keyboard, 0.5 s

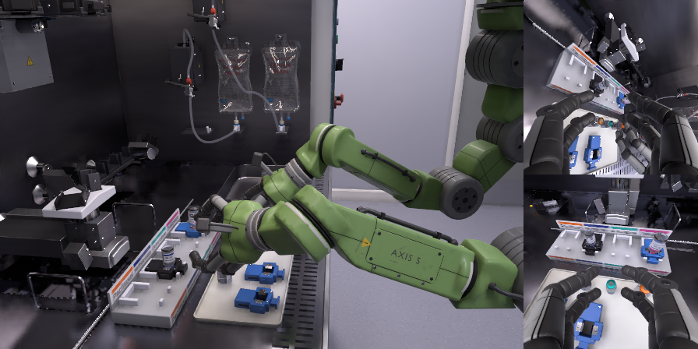R -59 395 788, -76 65 -2, -3 0 100, 30, tips 18 -23 147, 18 23 147, -18 23 147, -18 -23 146. L -101 339 627, -62 42 66, 8 -81 58, 47, tips 18 31 146, 18 -32 147, -18 -31 147, -18 32 147. Base. Camera 1401, -1 34 94, 100 3 0

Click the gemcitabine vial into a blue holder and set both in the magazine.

R> a16 f31 e2 x1 L> x1
